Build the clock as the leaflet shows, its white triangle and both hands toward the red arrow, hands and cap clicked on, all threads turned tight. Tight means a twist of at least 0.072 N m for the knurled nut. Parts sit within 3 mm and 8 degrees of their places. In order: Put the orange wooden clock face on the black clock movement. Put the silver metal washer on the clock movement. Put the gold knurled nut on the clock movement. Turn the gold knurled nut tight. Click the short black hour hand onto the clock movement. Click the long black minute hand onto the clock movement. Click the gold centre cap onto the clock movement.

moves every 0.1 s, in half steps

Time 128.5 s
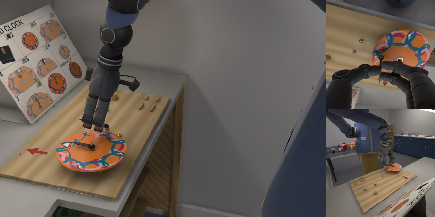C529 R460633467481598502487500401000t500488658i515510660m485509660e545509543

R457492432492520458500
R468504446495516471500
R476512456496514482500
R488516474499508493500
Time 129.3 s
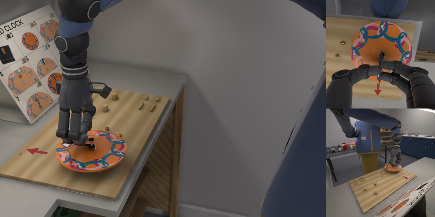C529 R453636456500600500475500403000t500488659i515510660m485510660e529515526

hold
hold
R500500497500502500500
R500504497
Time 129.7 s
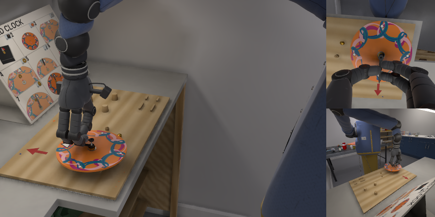C529 R453637456500600500474500403000t500488659i515510660m485509660e528515526

R500508497500502500500
R500508497
R500508497
R500508497e496500495
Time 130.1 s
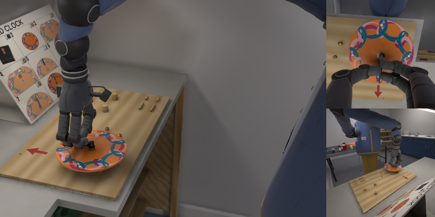C529 R453639456500600500474500403000t500488659i515510660m485509660e528517526

R502506499e496500495
Re497504500
hold
hold
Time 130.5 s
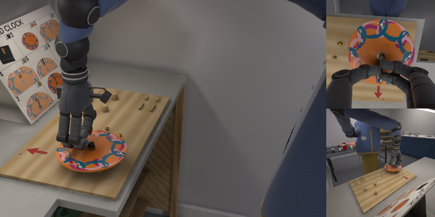C529 R453639456500600500474500404000t500488658i515510660m485509660e528516526

hold
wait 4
Rt500502499i500499500m500497499
R500498497t500501500m500499500
R500496497t500499500i500501500m500501500
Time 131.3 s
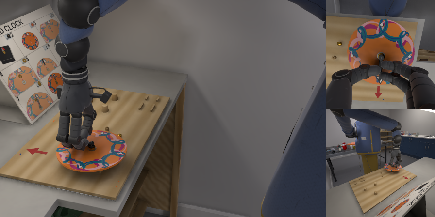C529 R453639456500600500474500404000t500488659i515510660m485509660e528516526

Rt500497500i500503500m500503500
R500494497t500496500i500504500m500504500
Rt500495500i500506500m500507500
R502494499t500496500
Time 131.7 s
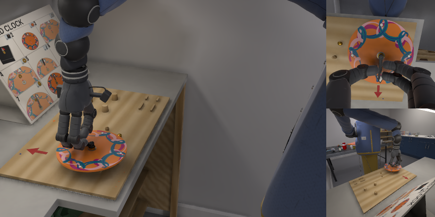C529 R453639456500600500474500403009t500483659i515514660m485515660e528516526

R502494499
R512494496498500501500
R524496492496500501500
R534498491494500502500i500501500
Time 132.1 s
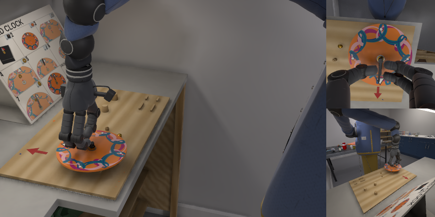C529 R456638455499600498474498404012t500482659i515516660m485517660e529516528

R537500492494500502500
R529498492494502502500
R521498491494500499500
R512498493
